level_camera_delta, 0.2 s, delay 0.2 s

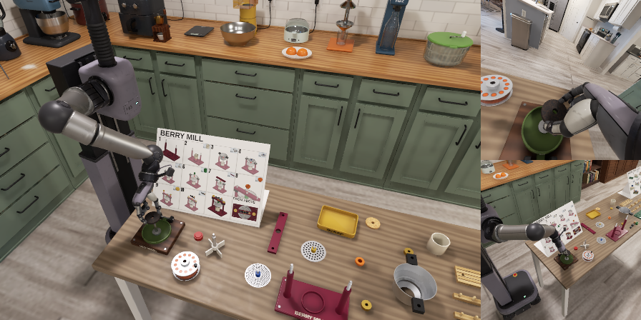R -303 814 691, 31 91 -29, -69 0 -73, 26, tips 13 13 105, 12 67 105, 5 36 55, -8 34 50. Base. Camera 921, -1 64 77, 100 1 0

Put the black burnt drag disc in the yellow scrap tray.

R473407488501514502485t501515498i502485498m500501498r500501499 B500500500
